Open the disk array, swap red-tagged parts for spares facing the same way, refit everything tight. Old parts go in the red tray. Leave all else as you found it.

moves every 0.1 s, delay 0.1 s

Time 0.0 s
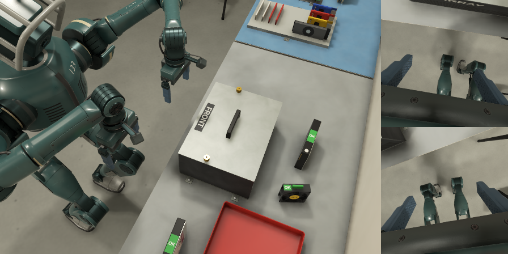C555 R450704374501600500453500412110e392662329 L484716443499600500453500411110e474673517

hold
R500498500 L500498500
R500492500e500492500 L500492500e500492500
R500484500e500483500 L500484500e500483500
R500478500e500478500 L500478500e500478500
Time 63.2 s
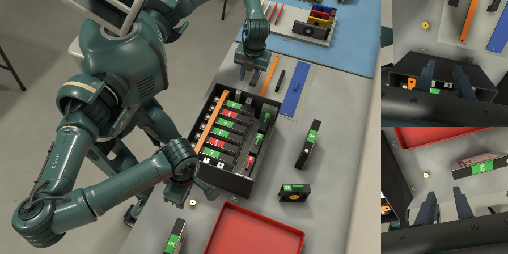C555 R493708339500600500462500408032e425662308 L544717454500600500592500462033e540662529

L461495455
L461500454499500501500
L461502454
L462503455e504491441
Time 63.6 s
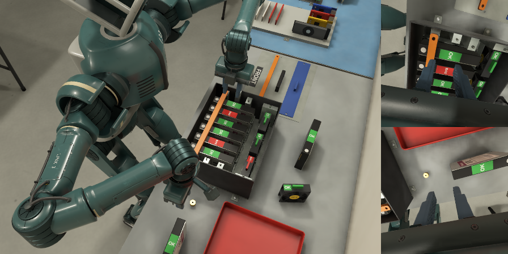C555 R492709339500600500462500408032e425662308 L527713434500600500592500462033e548656506

L467503461e499491448
L475502469
L486501483
L496500495
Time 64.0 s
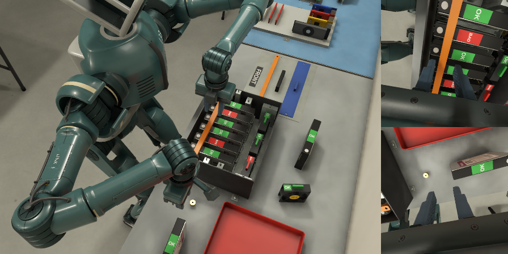C555 R492709339500600500462500408032e425662308 L513714417499600500592501462033e548652483

hold
hold
L501509501
L502518502
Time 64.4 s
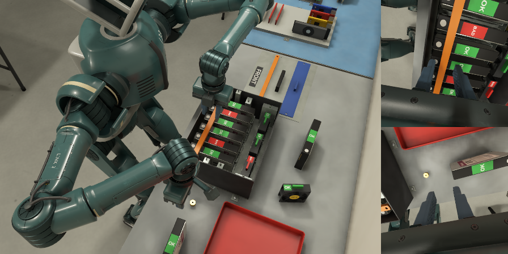C555 R492709339500600500462500408032e425662308 L512714416499600500592501462033e548652482

L502522502
L501521501
L500516500
L499511500
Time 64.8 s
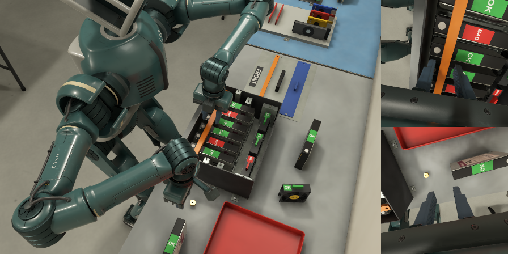C555 R493709339500600500462500408032e425662308 L512723416499600500593501462033e549657481

hold
L500502500
hold
L500500500500500500467
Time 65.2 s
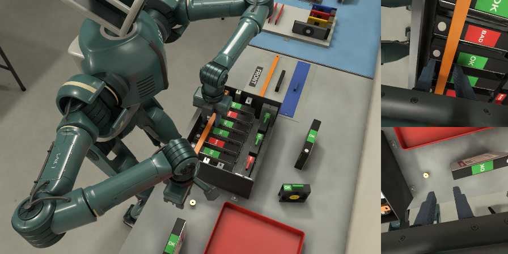C555 R492709339500600500462500408032e425662308 L512726416499600499593501462033e549659481

hold
hold
hold
hold
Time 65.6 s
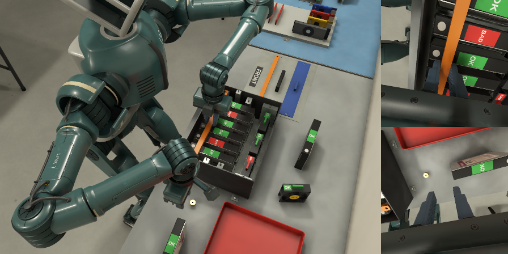C555 R493709339500600500462500408032e425662308 L512726416499600499593500462016e549659481

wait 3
L500493500
L500487500
L500480501
L502483504
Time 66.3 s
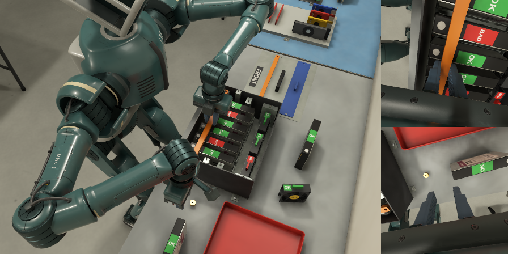C555 R493709339500600500462500408032e425662308 L512724416499600499593501462015e549658481

L511486515
L520487528
L526489539
L531491545e495501560
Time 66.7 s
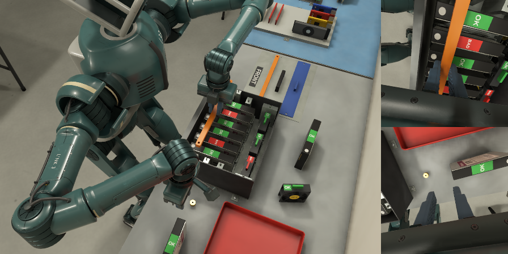C555 R492709339500600500462500408032e425662308 L517717423499600499592500462015e549655491

L533491548e489502562
L532492549e484505560
L532492548
L533492548
